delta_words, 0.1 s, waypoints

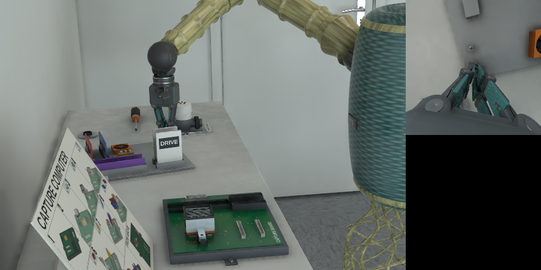R -129 585 1828, 0 100 0, -98 0 20, 7. Camera 626, -1 31 95, 100 3 0

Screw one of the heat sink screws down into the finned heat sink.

R right 9 up 28 near 11 tipaway 0 close 7
